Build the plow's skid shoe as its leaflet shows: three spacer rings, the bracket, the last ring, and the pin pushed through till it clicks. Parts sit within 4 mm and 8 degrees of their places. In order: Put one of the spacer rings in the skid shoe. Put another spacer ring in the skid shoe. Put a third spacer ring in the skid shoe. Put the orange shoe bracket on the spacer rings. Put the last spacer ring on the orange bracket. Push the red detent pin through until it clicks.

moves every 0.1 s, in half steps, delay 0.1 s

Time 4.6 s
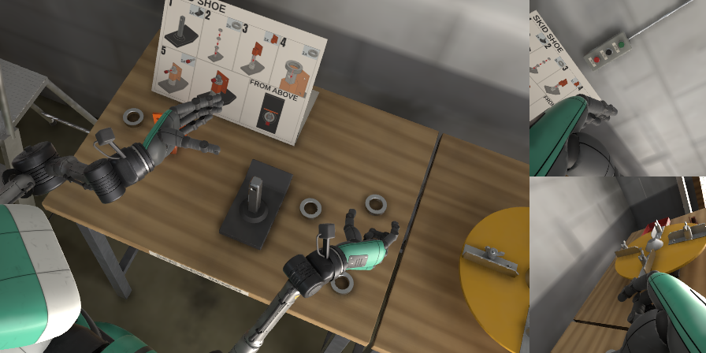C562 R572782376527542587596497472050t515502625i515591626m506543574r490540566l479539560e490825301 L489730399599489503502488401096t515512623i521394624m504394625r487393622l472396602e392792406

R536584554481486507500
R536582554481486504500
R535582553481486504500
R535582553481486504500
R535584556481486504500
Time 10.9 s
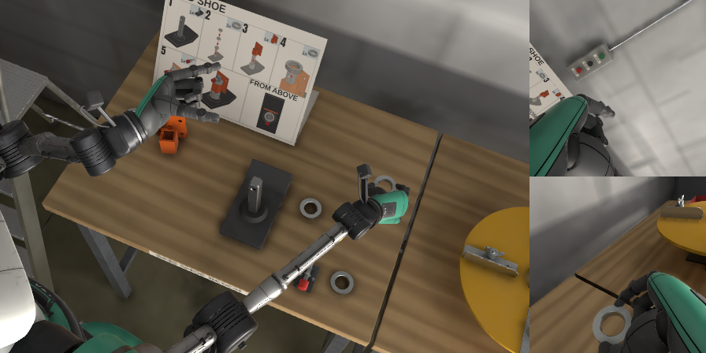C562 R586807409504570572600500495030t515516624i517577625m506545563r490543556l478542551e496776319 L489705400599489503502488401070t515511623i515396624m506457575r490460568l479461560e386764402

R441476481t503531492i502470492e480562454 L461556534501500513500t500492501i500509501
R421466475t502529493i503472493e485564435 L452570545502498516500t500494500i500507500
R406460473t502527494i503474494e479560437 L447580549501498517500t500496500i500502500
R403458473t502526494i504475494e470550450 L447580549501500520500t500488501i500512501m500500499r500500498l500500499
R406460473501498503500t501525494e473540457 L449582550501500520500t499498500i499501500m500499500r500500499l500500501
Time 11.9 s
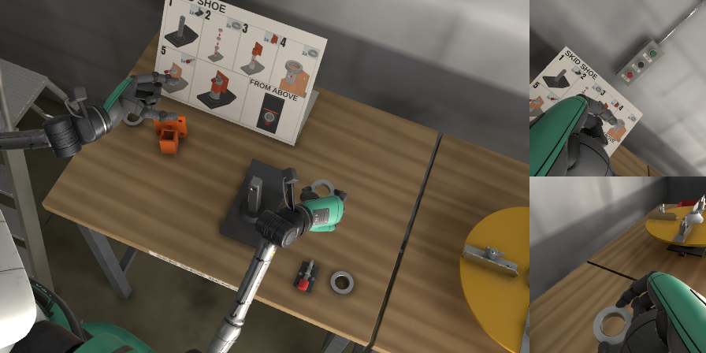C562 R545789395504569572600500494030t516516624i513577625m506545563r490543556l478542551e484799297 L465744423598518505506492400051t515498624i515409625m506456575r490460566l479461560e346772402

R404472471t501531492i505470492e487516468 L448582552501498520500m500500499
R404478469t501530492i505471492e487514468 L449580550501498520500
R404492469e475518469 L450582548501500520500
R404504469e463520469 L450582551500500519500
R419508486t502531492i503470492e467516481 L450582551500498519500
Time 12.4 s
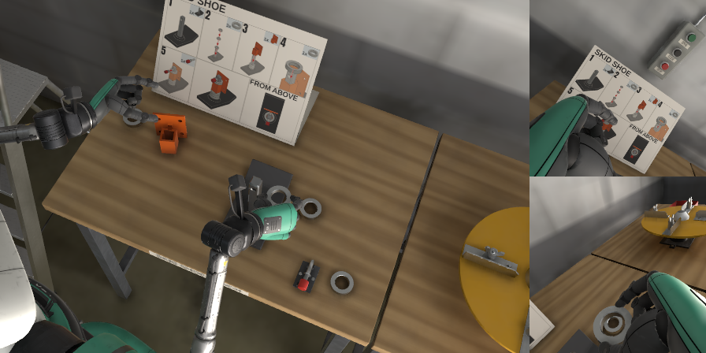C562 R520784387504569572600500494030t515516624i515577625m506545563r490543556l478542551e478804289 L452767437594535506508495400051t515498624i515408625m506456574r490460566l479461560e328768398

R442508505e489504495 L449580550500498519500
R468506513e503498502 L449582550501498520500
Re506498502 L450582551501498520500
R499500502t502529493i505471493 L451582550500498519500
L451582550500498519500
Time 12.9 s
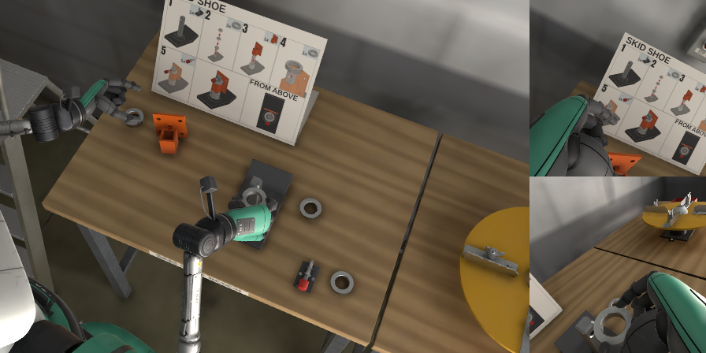C562 R509786388504569572600500495030t515516624i513577625m506545563r490543556l478542551e475806287 L438789451586550507511497401051t515498624i515408625m506456574r490460566l479461560e319763395

L449580550500500519500
L449582550500500519500
Rt502530493i504470492 L450582551502498518500
L454584549502498518500e511508505
Rt502531492i503469491 L472576539501498517500
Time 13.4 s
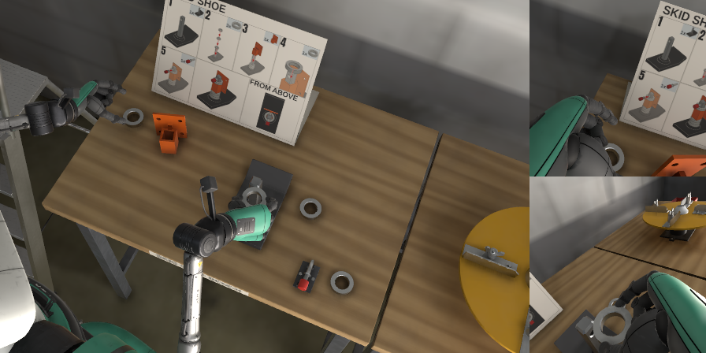C562 R509786388504570572600500495030t515516624i516577625m506545563r490543556l478542551e475806287 L425811464577564508512499401051t515498624i515408625m506456574r490460566l479461560e318764394

Rt503533491i502468490 L494566527500498512500
L507546512500498507500
L505520503
Rt503531492i505470492
Rt503530493i505471493 L500498500500500500500
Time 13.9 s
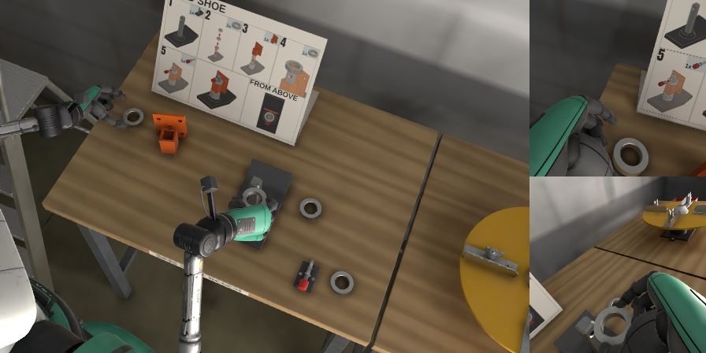C562 R509786388504570572600500495030t515516624i513577625m506545563r490543556l478542551e475806287 L423824469572569509512500401050t515498624i515408625m506456574r490460566l479461560e323768395

hold
Rt502529493i504472493 L500498500
hold
hold
Rt502530492i503470492
L501498498
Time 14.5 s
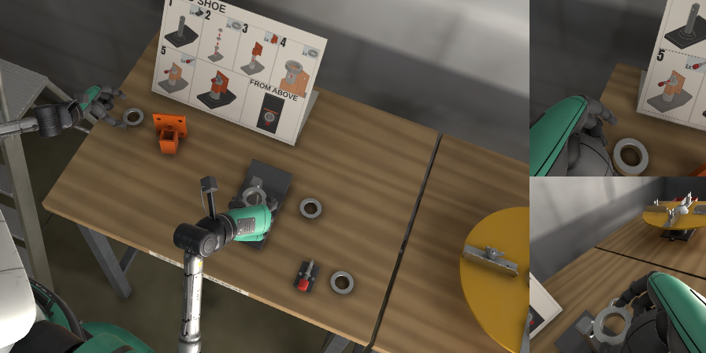C562 R509786388504570572600500495030t515516624i515577625m506545563r490543556l478542551e475806287 L423823469572569509512500401050t515498624i515408625m506456574r490460566l479461560e323768395

hold
Rt502529493i505472493
L500498500
hold
R500498507
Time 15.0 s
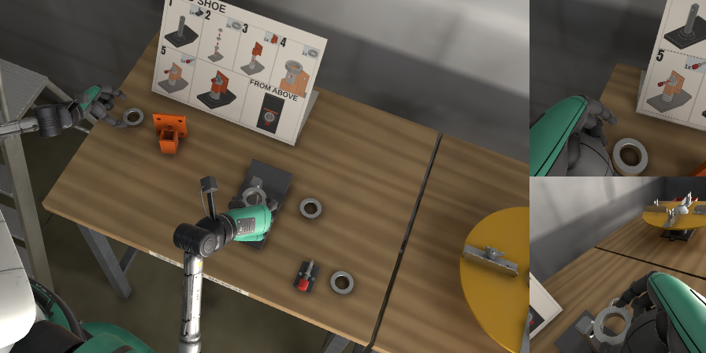C562 R509786388504570572600500495030t515516624i515577625m506545563r490543556l478542551e475806287 L424823469572569509512500401050t515498624i515408625m506456574r490460566l479461560e323768395

R500496526t502531492i503470491
R502496544501500498500e523486531
R504498553e533480531
R505502551501500498500e524482530
R501506539503500499500
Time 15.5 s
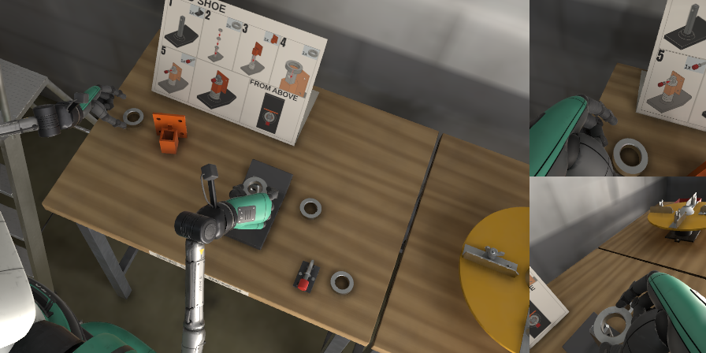C562 R510786396504569572600499495030t514516624i514577625m506545563r490543556l478542551e478803293 L423823469572569509512500401050t515498624i515408625m506456574r490460566l479461560e323768395

R501510524t503530493i505471493
R500514512
R499520502
R499526497
R501534498t503531492i503470491
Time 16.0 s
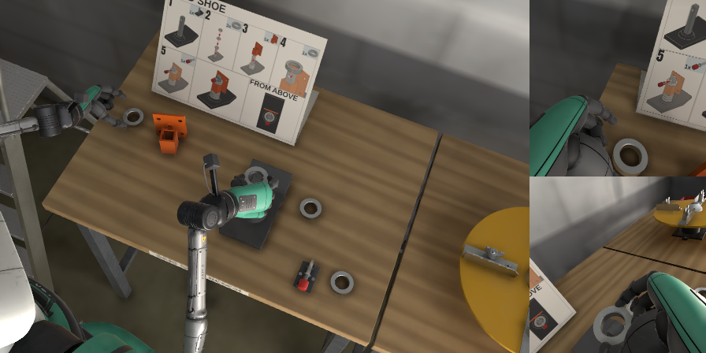C562 R510789402504569573600499495030t514516624i516577625m506545563r490543556l478542551e478802295 L424823469572569509512500401050t515498624i515408625m506456574r490460566l479461560e323768395

R500558500
R498578499e491512466
R499588497e489512465
R499588497e489510469
R498588499e486508474
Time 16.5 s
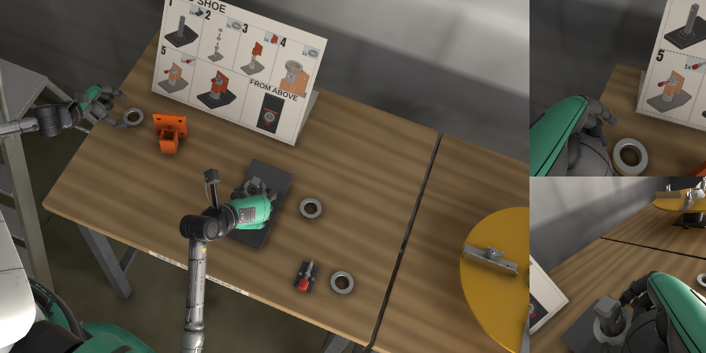C562 R510805402505569573600499495030t514515624i515577625m506545563r490543556l478542551e476805289 L424823469572569509512500401050t515498624i515408625m506456574r490460566l479461560e323768395

R498580499e487506480
R498558499e490504489
R498534499t502521496i502480496
R498516499t500505500i500495500
R498508499t500499500i500501500
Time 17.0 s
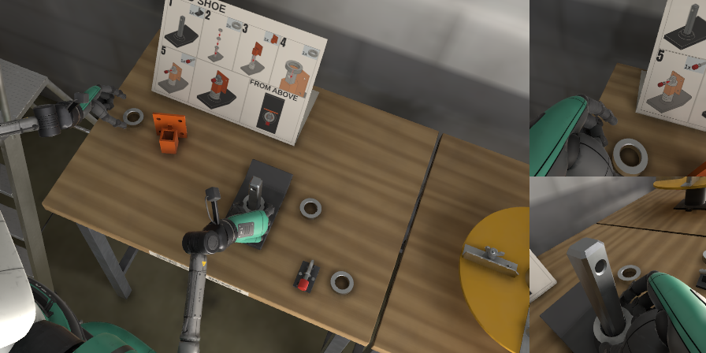C562 R510823402505568573600499495030t514515624i515577625m506545563r490543556l478542551e473806284 L424823469572569509512500401050t515498624i515408625m506456574r490460566l479461560e323768395

Rt500499500i500501500
Rt500498500i501501500
Rt500498500i500501500
Rt500493500i500506500m500499503r500499502l500499501
Rt500491500i500511500m500499506r500497503l501497503
Rt500493500i500508500m500500506r500498506l500499504
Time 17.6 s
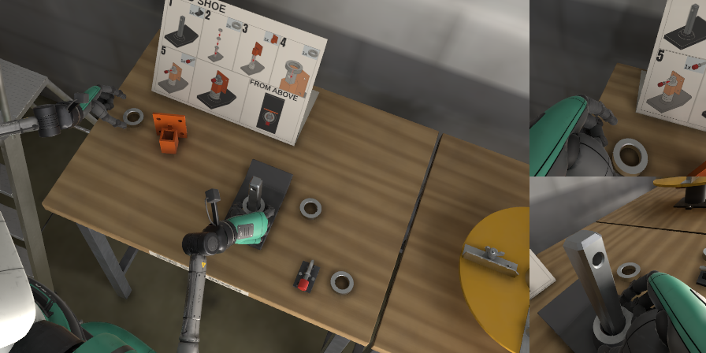C562 R510824402505568573600499495037t514511624i515582625m506544563r490543556l478542551e473807284 L424823469572569509512500401050t515498624i515408625m506456574r490460566l479461560e323768395

Rt500499500i500501500m500500506r500499504l500499503 Lt500501500
R500494488t501496500i500502500m500500505l500501504 L507510500
R501486472m500500504r500500502l501499504 L521528501
R518478457500496500500r500500502l501499504 L525538502499500502500
R543474452500490500500t500499500r500500502 L522534502
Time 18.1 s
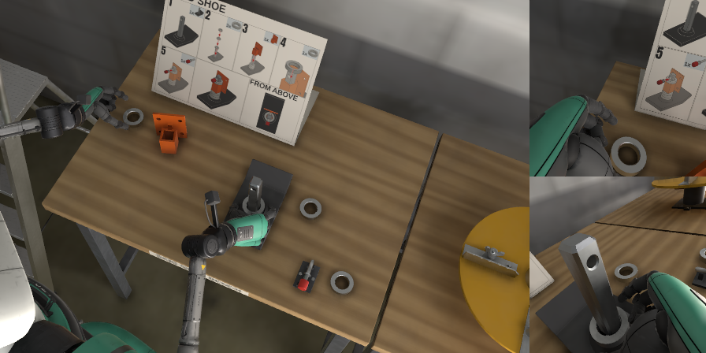C562 R510823399505569573600499495050t515503625i515591626m506544573r490540562l478540557e473807282 L425826469572569509512500401051t515499624i515408625m506456574r490460566l479461560e325770395

R570476462500484500500m500500501r500500502 L515524503t500494500i500506500
R586486484499478502500r500500502e573466471 L507518500t500489500i500512500
R598492504499476502500r500500502e581458488 L502510501t500489500i500512500
R601498513497476501500e578454501 Lt500489500i500512500
R599502516500476500500 Lt499490500i500505500
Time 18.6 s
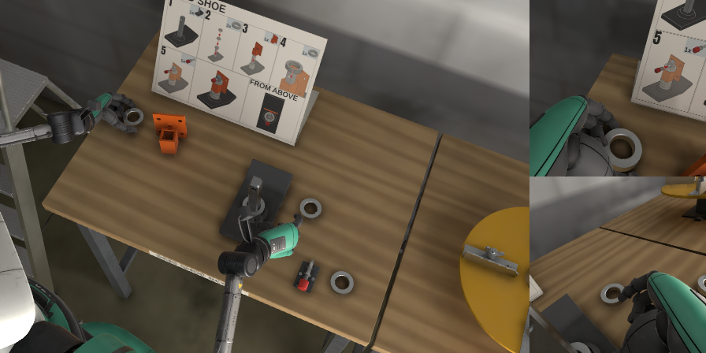C562 R527818393493569572600499510051t515502625i515591626m506544574r490540566l479539560e487800273 L429832469571570509512500401038t516491625i515418625m506456574r490460566l479461560e330775395

R597506520500476500500 Lt499501500i500501500
R577516521500482500500 Lt500488499i501514498m500500499r500500498l500500498
R547526523500488500500 Lt501474495i503528493m500500497r500500497
R517528518500492500500 Lt502464490i504536488r500500497l501500497
R503514509 Li504534489m500500497r500500497
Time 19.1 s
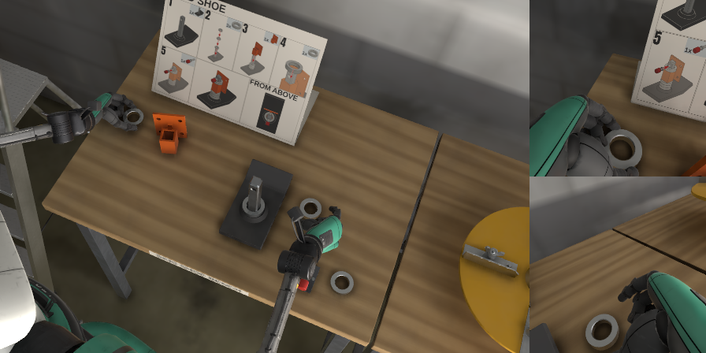C562 R547822398480569569596500528051t515502625i515591626m506544574r490540566l479539560e501791278 L429832470571570509512500401031t516486625i515423625m506456573r490460564l479461559e330775395

Lt502462489i505537488m500500497r500500497l501499497
Lm500500497r500500497
Lm500500497r500500497l500500498
Li495537486m500500497r500499497l500500498
Lt504463489m500500497l500500498
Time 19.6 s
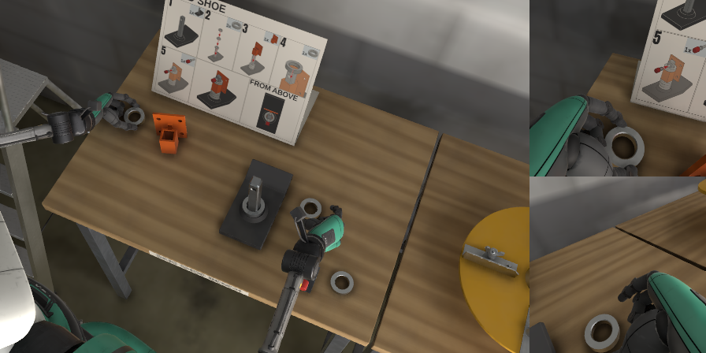C562 R548823399479569569596500529051t515502625i515591626m506544574r490540566l479539560e501790279 L429832470571570509512500401029t516484624i527425626m506456568r490460560l479460555e330775395

hold
R499500502 Lt504465490i505535489m500500497r500499498l500499498
R499502502 Lt503469492i505531491m500499498
Lt502472493i504528493m500499498
R499500502 Lt501474494i504525494r499499499l500499499
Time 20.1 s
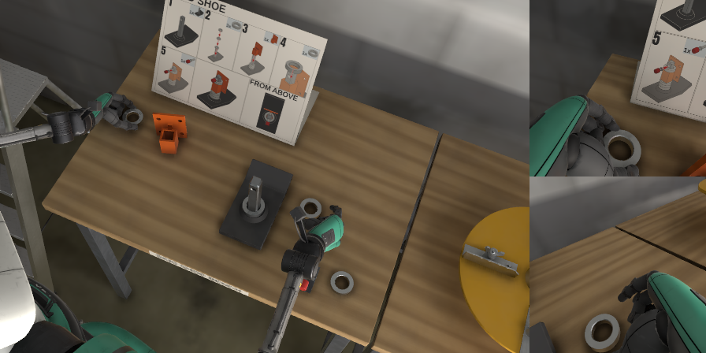C562 R548824399479569569596500529051t515502625i515591626m506544574r490540566l479539560e501790279 L429832470571570509512500401030t518485625i514424625m506456563r490459557l478459552e330775395

Lt500475495i503524495
Lt500476495r499498499
L501498498t501473494i503526493
L503476495r500499500
L507452485498502499500t501471493i503529492
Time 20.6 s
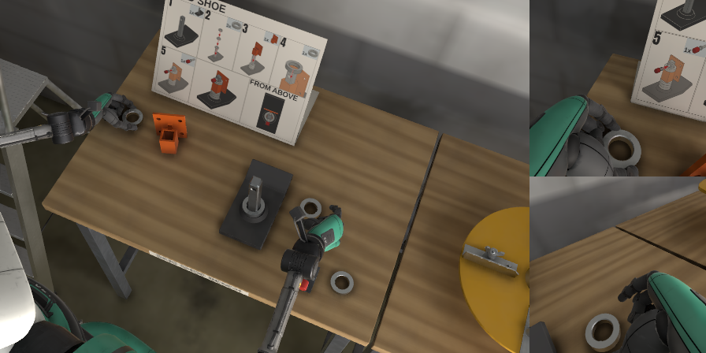C562 R547824399479569569596500529051t515502625i515591626m506544574r490540566l479539560e501790280 L429832469571570509512500401030t517485624i515424625m506455563r489457556l478458551e330775395

L520434458500506500500t502468492i504531491
L534436429500510500500i505532490e479476503
L545444412500512500500i505531491e486482503
L547452409500512500500
L552456408498512499500t502467491i502533489
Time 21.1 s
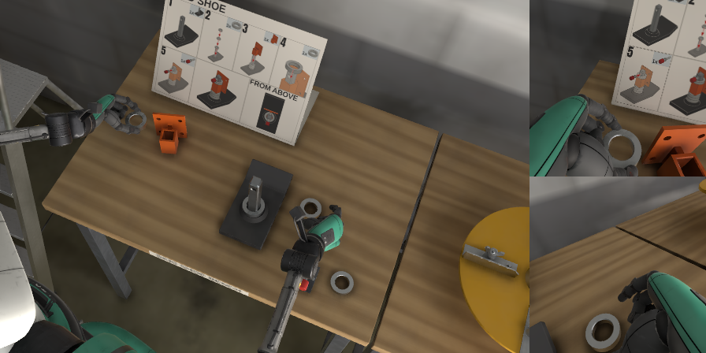C562 R547824399479569569596500529051t515502625i515591626m506544574r490540566l479539560e501791279 L435818457571570505507500400030t516485624i517424626m506455563r490457556l478458551e325770396

L554456409498512499500t503466491i503534489
L561456413500512500500t503467491i504533490
L566454416500512500500t502468492i505532491e536514511
L573456423498512499500t502470492i505530491e548516514
L578454431500512500500t502471493i503529492e561520516
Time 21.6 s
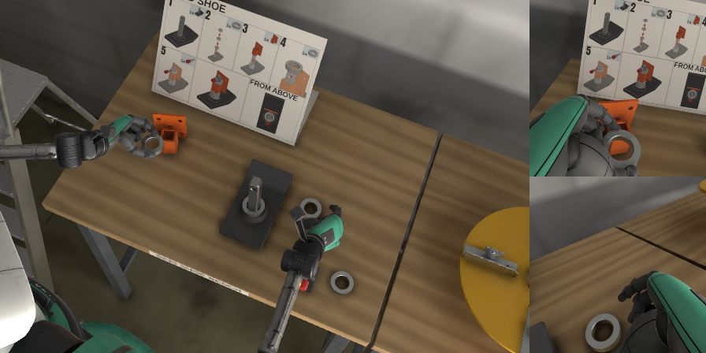C562 R548824399479569569596500529051t515502625i515591626m506544574r490540566l479539560e501791279 L450807433572570498497500400030t516485624i515424625m506455563r490457556l478458551e330772396

L585456438500512500500e574522514
L589456443500512500500e584518514
L593456448498512499500e590512513
L595456452499512497500e594508509
L596458455501512498500t502472494i504528493e597502505
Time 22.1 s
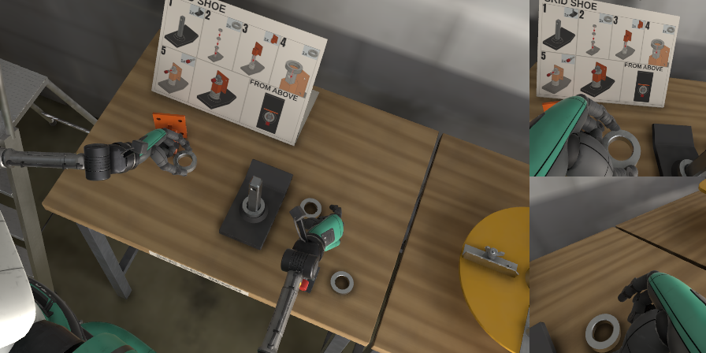C562 R548824399479569569596500529051t515502625i515591626m506544574r490540566l479539560e501790280 L472796417571570490486499401030t516485624i515424625m506455563r490457556l478458551e350777400

L592460457500510500500e594496501
L579468466500508500500t501473494i503527493e582492498
L564480475500506500500t502473494
L535490487i503528492
Lt502472494
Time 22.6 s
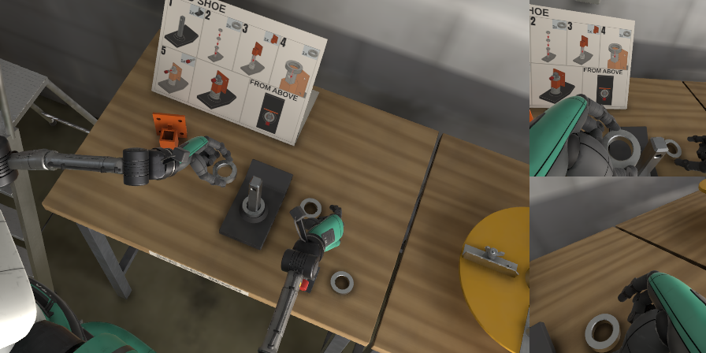C562 R548824399479569569596500529051t515502625i515591626m506544574r490540566l479539560e501790280 L494787407570570483478499402030t516485624i515424625m506455563r490457556l478458551e372776400

L499498502501500498500
hold
Lt502470493i503529492
Li503530491
Lt503469492
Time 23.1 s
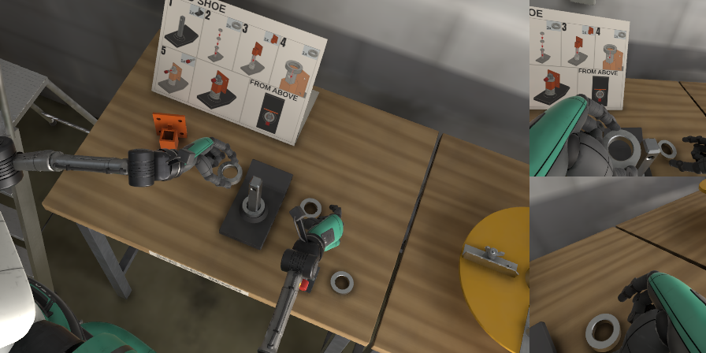C562 R547824399479569569596500529051t515502625i515591626m506544574r490540566l479539560e501790280 L496787406570569483477500403030t516485624i515424625m506455563r490457556l478458551e374776400

L511496498
L534492496501500503500t502470493i505529492
L553492491501500506500
L560496489503500507500t501472494i504528493
L551502490504500505500
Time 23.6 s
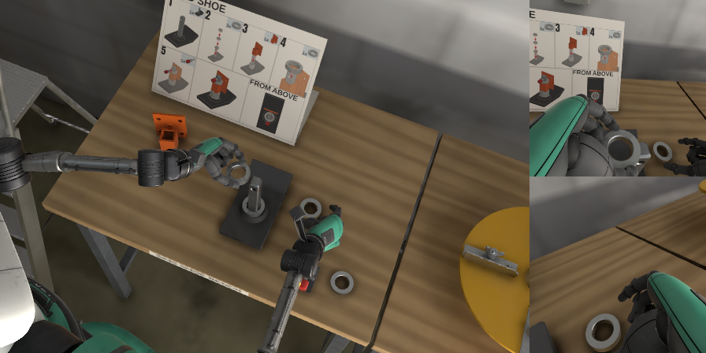C562 R547824399479569569596500529051t515502625i515591626m506544574r490540566l479539560e501790280 L502786405569571483477499403030t516485624i515424625m506455563r490457556l478458551e380775398

L535508494t502471493i503529492
L518512498e518494495
L506516499
L500520500t502473494i505528493
L500528500
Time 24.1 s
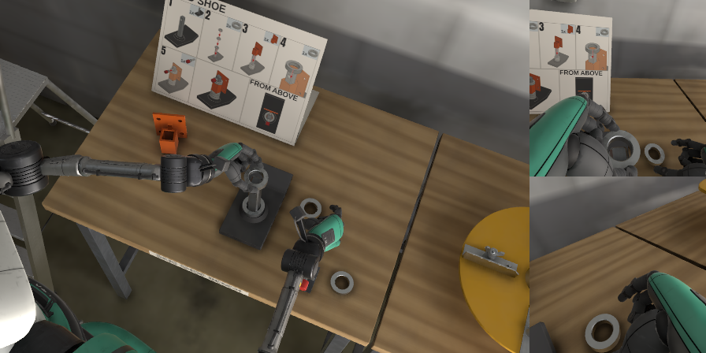C562 R548824399479569569596500529051t515502625i515591626m506544574r490540566l479539560e501790280 L510789404567572485477500403030t516485624i514424625m506455563r490457556l478458551e389773396

L500542500i504527493
L500560500t502472493i503528492
L500574500t502471493i503529492
L498578499t502470493e494522487
L498578499i503530492e496520488
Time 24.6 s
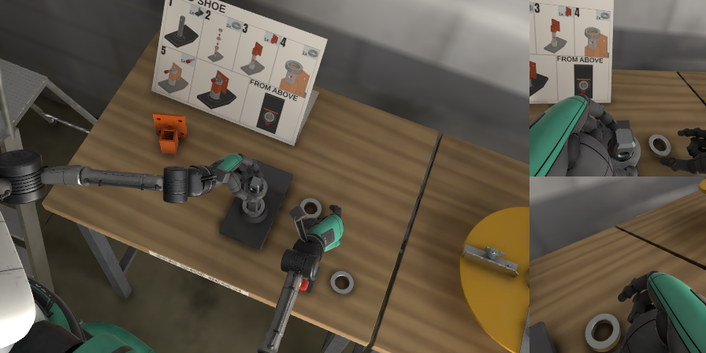C562 R548824399479569569596500529051t515502625i515591626m506544574r490540566l479539560e501790280 L510802404567572485477500403030t515485624i515424625m506455563r490457556l478458551e387779393

L500576500e498522484
L498566499i504529492
L498544499t502473494i505527493
L498524499t501487498i502513498
L500512500t500501500i499500500
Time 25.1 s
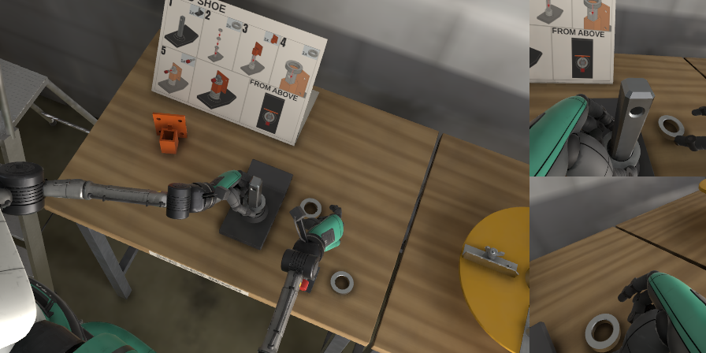C562 R548824399479569569596500529051t515502625i515591626m506544574r490540566l479539560e501791279 L510820404567572485477500403030t515485624i515424625m506455563r490457556l478458551e386784389

Li498499500
Lt500501500i499498500
Lt500501500i500498500
Lt500502500i500497500
Lt500507500i501492500m500501505r500500503l500501501
Lt500508500i501491500m500502507r500502506l501502505
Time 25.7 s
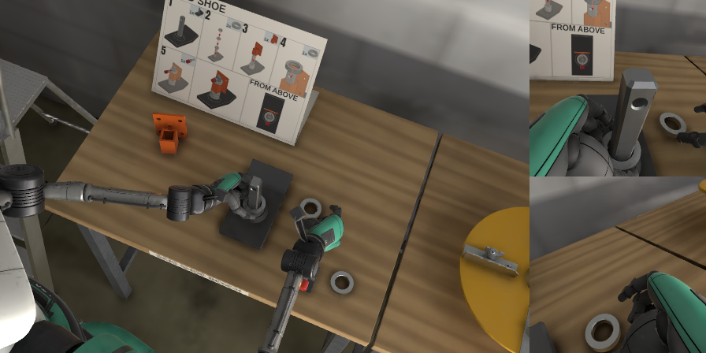C562 R548824399479569569596500529051t515502625i515591626m506544574r490540566l479539560e501791279 L510821404567572485477501403036t516489624i514421626m506455563r490457556l478458551e386784389

Lt500505500m500502508r500504505l500501504
R499502502t500499500i500501500 L497498501t500501500i501498500m500500506r500502505l501502504
R494514513 L479490503t500505500i501494500m500499504r500499503l501501504
R491530525498500499500 L457478511t499506500i500493500r500499503l501501504
R490534527 L435462523m500500502r500500502l500500502e436490533
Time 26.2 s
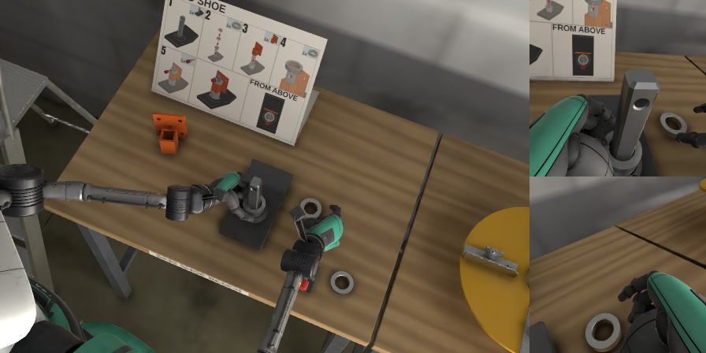C562 R547825400479569569596500529052t515501625i515592626m506544574r490540566l479539560e500791281 L509821404567572485477501403047t515496624i515411626m506457573r490459563l479461557e385784389

R491530521t500501500i500499500 L421450534497498501500m500500501l500500501e423482541
R494520513t500507500i500493500 L417442544496496500500t500501500r500501501e420476539
R498516506t500511500i500489500 L420442551e421474534
Rt500511500i500489500 L422448559497498498500e421470530
Rt499510500i500489500 L418460564497498498500e418470523
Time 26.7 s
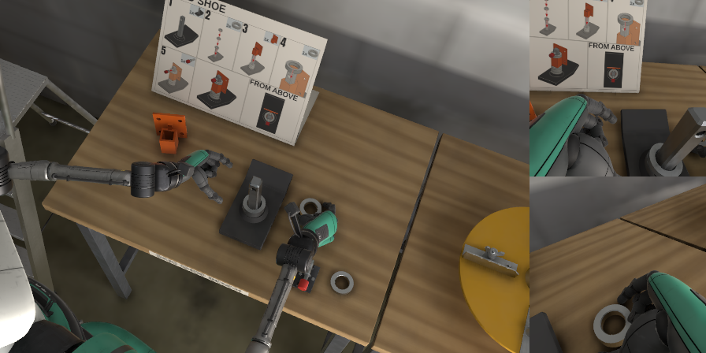C562 R546832405479570569596500529043t515506625i515586626m506544574r490540566l479539560e498792286 L490808414568572485480499402056t515502624i515405626m506457574r490460566l478461559e366780398

Rt499510500i500496500 L416472567497496498500e418468516
Rt499504500i500499500 L416480567
Rt500509499i501488498m500500499r500500499l500501499 L415488569497498498500
Rt501522496i503474494m500500497r500500497l500500498 L414492571497498498500
Rt502534490i505463488l501500497 L414492571497496498500
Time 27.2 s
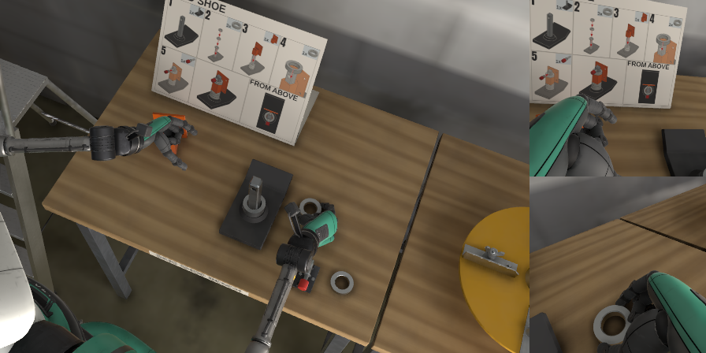C562 R546832405479570569596500529032t516515625i515579626m506544574r490540566l479539559e498792287 L468801431570570485482497402056t515502624i515405626m506456574r490460566l478461559e345772402

Ri504466489m500500497r500500497l501500497 L415492569496496500500e431456496
R500502500t501538489i503463488m500500497r500500497 L413494568e437454495
Rm500500497r500500497l501500498 L416496567498496499500e442458491
Rt502537489i506464488m500500497r500500497l500500498 L442514553
Rt502534491i506467490m500500497r500500497l500500498 L476528534498498499500
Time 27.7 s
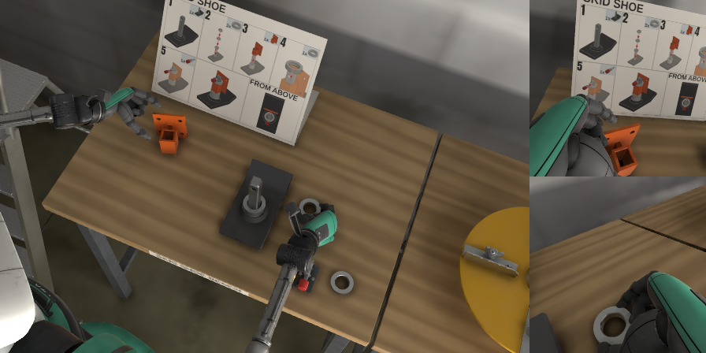C562 R546832405480570569596499529030t516515625i514575625m506544569r490540561l479539555e498792287 L446800449571569486485495401056t515502624i515405626m506456574r490460566l478461559e328762400

Rt500530492i500470491m500500497l500500498 L497528515
Rt502535490i494465488m500500497r500501498l500501498 L501512506
Rt503536490m500500497
Rt503533491i505468490m500501498r500501498l500501499
R499502497t502528494i505473493m500501498r499501499l500501499
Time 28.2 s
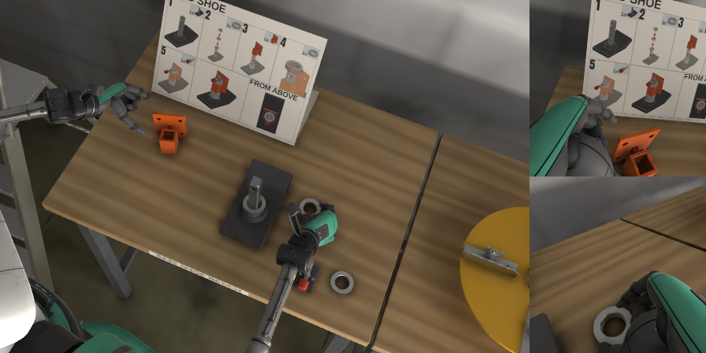C562 R546832405479570569596499529030t516515624i514575625m506544564r490541558l479540552e498792287 L442804454572568486486494401056t515502624i515405626m506456574r490460566l478461559e327762400

R498482496t501525495i504476494
R495454497r499501499l500501499
R480426487i502475494r500502499
R460410474t501527494e512494455
R443408463t501530493i503472492e510494447
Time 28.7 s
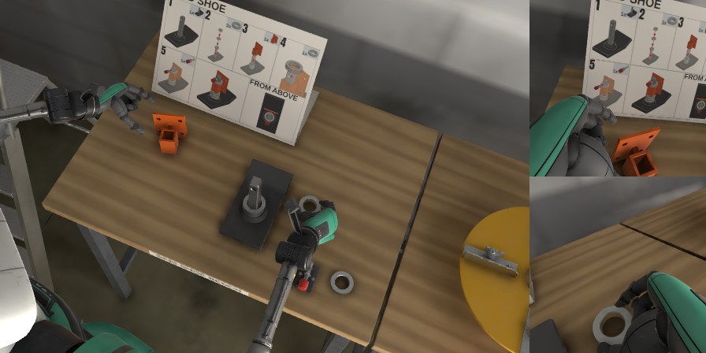C562 R544824404480570569596500529031t517514625i515576625m506545562r490542556l478542551e499792283 L443804454572568486486494401056t515502624i515405626m506456574r490460566l478461559e327762400

R436410459501500503500t502532492i504470491
R433416457t502533492i505469491
R433416457t502532492
R433416457
R434418458e511486472
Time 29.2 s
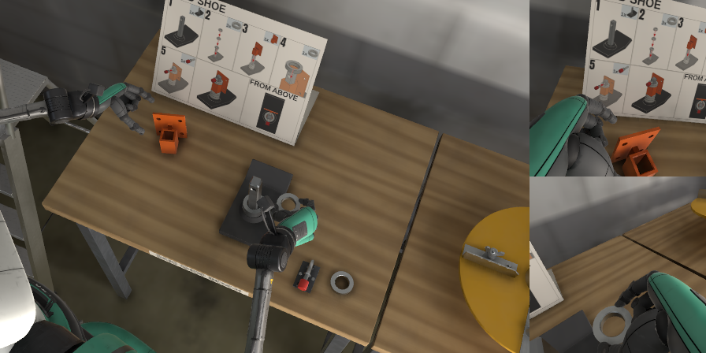C562 R528802393480570569596500528031t516515624i516576625m506545562r490543556l478542551e500791271 L442804454572568486486494401056t515502624i515405626m506456574r490460566l478461559e327762400

R443432478t503534491i503468490
R456452498
R473474509
Rt504535490i501466488
Ri501465488
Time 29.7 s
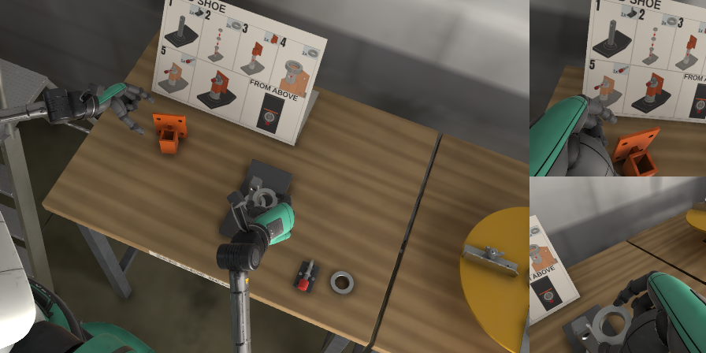C562 R515787388480569569596500528030t515515624i519576626m506545562r490543556l478542551e501790270 L442804454572568486486494401056t515502624i515405626m506456574r490460566l478461559e327762400

R501498498500498500500i502466489
Rt503533492i505469491
Rt502529493i505471492
R498498503t500526494i504475494
R493494519t500524495i503477495
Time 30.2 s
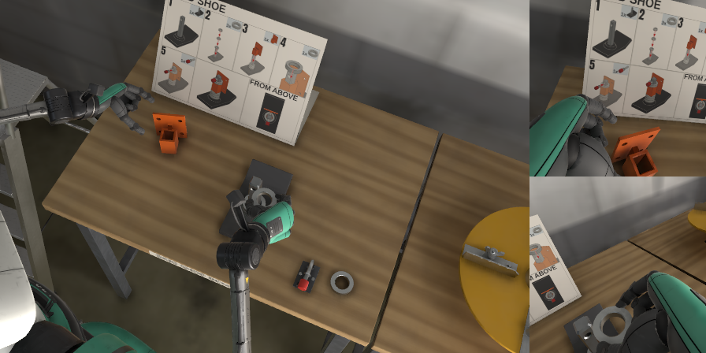C562 R515787388479570569596500529030t518515625i514576625m506545562r490543556l478542551e501790270 L442804454572568486486494401056t515502624i515405626m506456574r490460566l478461559e327762400

R487490539499500497500t500523495
R484492551500500496500
R481500555502500494500
R483506544t500527494i504473493
R487508527t501530493i505470492
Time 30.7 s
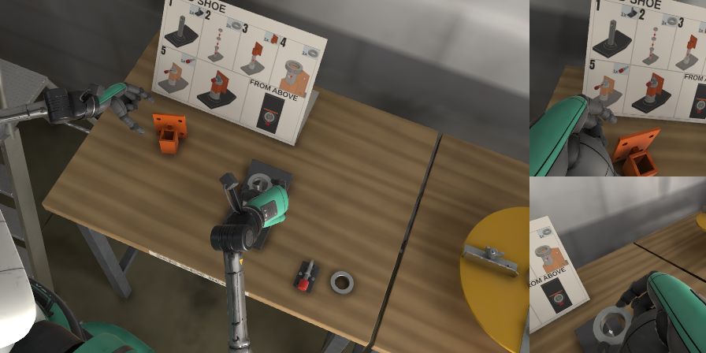C562 R512786398481570569596498529031t517515624i514576625m506545562r490543556l478542551e500791280 L442804454572568486486494401056t515502624i515405626m506456574r490460566l478461559e327762400

R494512513501500498500i505469491
R498518503
R498524499t502531492
R498532499e496504488
R500556500e491508480
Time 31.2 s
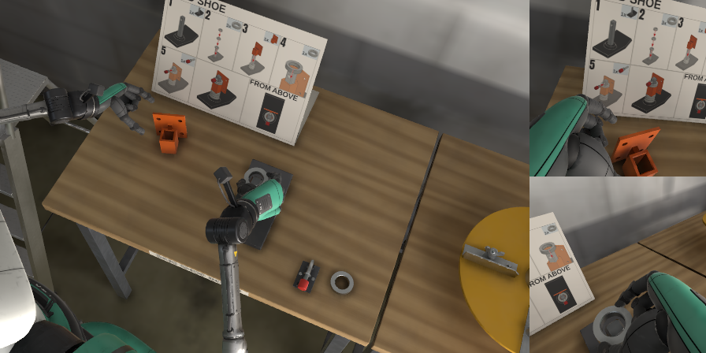C562 R511790402482570569596496529030t516515624i516576625m506545562r490543556l478542551e498793283 L442804454572568486486494401056t515502624i515405626m506456574r490460566l478461559e327762400

R501584498e483516475
R499602497e476522475
R498600499e474520481
R498574499e480514487
R498544499t501524495i502475494
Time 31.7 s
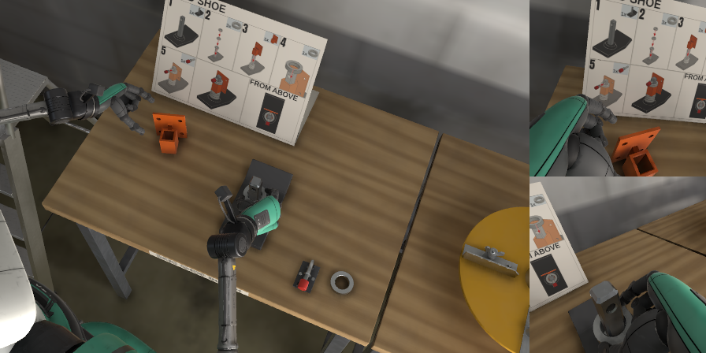C562 R511811402481570569596496529030t516515624i515576625m506545562r490543556l478542551e493797278 L442804454572568486486494401056t515502624i515405626m506456574r490460566l478461559e327762400

R498520499t501509499i501490499
R500510500t500499500i501500500
R501504498t500499500i501501500
Rt500499500i500502500
Rt500499500i500502500
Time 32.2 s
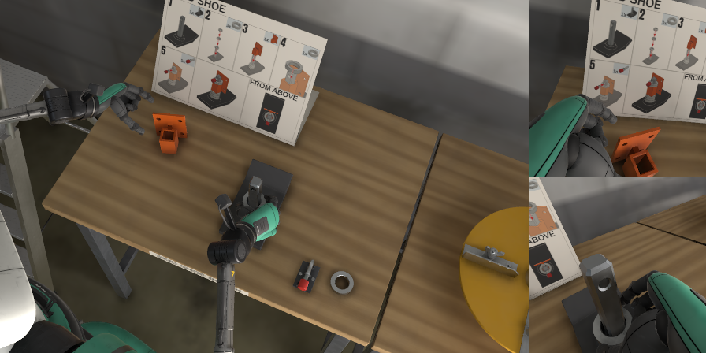C562 R511818402482570569596496529034t516513624i516578626m506545562r490543556l478542551e491798277 L442804454572568486486494401056t515502624i515405626m506456574r490460566l478461559e327762400

Rt500495500i500505500m500500501r500499501l500500501
Rt499491500i500510500m500499505r500498504l500499504
Rt499493500i500508500m500498507r500499503l500499503
Rm500498508r500499506l501498505
Rm500500506r500499505l500500503
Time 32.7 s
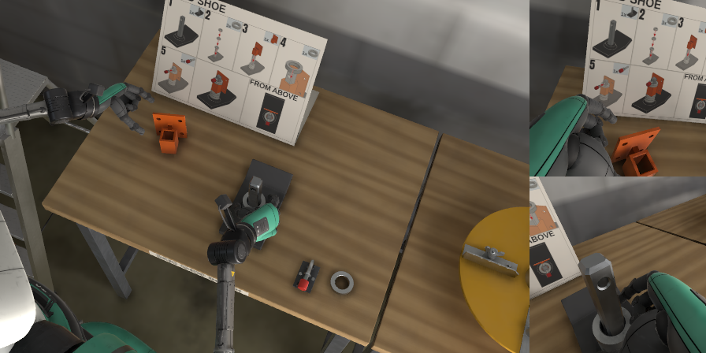C562 R511818402482570569596496529046t515505624i515588626m506543568r490541559l478541554e491798277 L442804454572568486486494401056t515502624i515405626m506456574r490460566l478461559e327762400

Rt500501500m500501504r500500504l500500503
R500498500t500501500m500501503r500500502l500500502
Rr500500502
hold
Rl501500501
hold
Li501499500
Rl500499501 Lt500502500i502497500m500499510
Lt500506500i505493500m499490531
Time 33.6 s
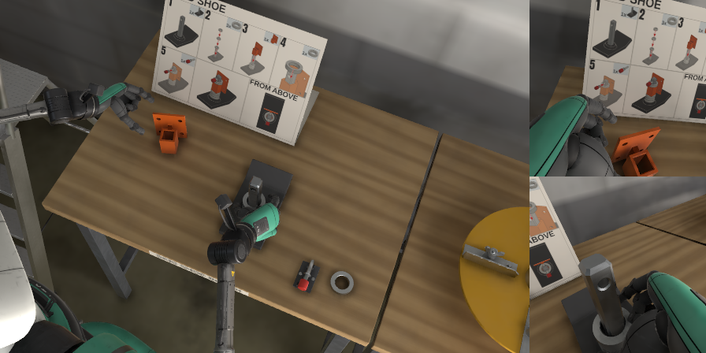C562 R511818402482570569596496529046t515505624i515588626m506544574r490541566l479540559e491798277 L442804454572568486486494401056t515502624i515405626m506456574r490460566l478461559e327762400

Lt500509499i506491499m499462546
Lt500508499i507493499m500447539
Lm501455518
Lm501474502
Lm501486499
